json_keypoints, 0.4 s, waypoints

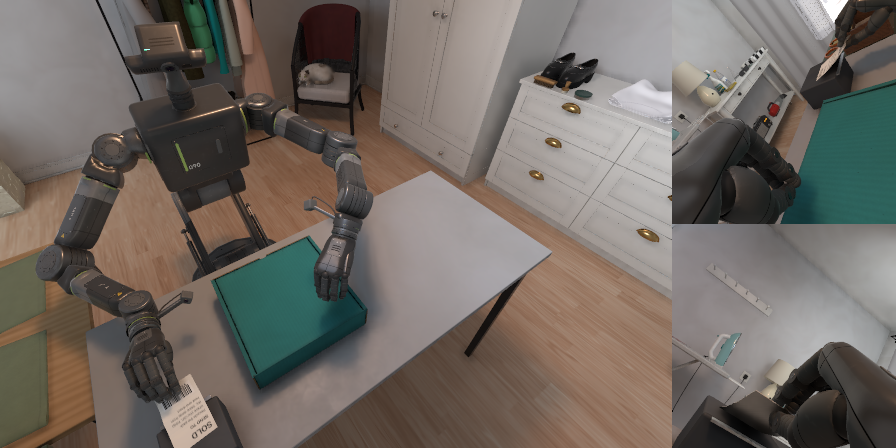R 711 -288 119, 88 2 -47, 47 1 88, 0, tips 15 40 124, 21 51 125, 4 52 125, -11 49 121, -27 49 110. L 705 63 141, 18 -25 -95, -55 78 -31, 0, tips 13 -44 122, 22 -51 126, 4 -51 125, -13 -51 122, -28 -52 110. Base. Camera 1069 -138 782, -59 38 -71, 56 83 -1
{"right": {"points": [604.8, -290.7, 175.0, 706.0, -287.9, 109.9, 715.4, -287.7, 127.5], "thumb": [14.8, 39.9, 123.7], "index": [20.7, 51.3, 125.3], "middle": [3.6, 51.8, 125.0], "ring": [-11.4, 49.1, 120.9], "little": [-27.2, 49.4, 109.7]}, "left": {"points": [683.5, 93.4, 255.3, 699.4, 71.2, 138.0, 710.4, 55.7, 144.1], "thumb": [13.3, -44.0, 122.0], "index": [22.4, -51.2, 126.0], "middle": [4.1, -51.1, 125.5], "ring": [-12.7, -50.8, 121.8], "little": [-28.0, -52.4, 109.6]}, "base": [0.0, 0.0, 0.000]}

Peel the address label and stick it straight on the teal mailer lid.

{"right": {"points": [595.6, -286.6, 214.6, 696.7, -283.7, 149.3, 706.1, -283.4, 167.0], "thumb": [16.0, 46.7, 120.7], "index": [20.3, 45.6, 123.1], "middle": [4.0, 50.0, 123.3], "little": [-27.2, 49.3, 109.7]}, "left": {"points": [683.3, 93.6, 255.4, 699.2, 71.4, 138.1, 710.2, 55.8, 144.2], "thumb": [13.2, -43.4, 121.7], "index": [21.8, -50.5, 125.8], "middle": [3.9, -50.2, 125.3], "ring": [-12.7, -50.9, 121.8], "little": [-27.9, -52.5, 109.6]}, "base": [0.1, 0.0, 0.000]}
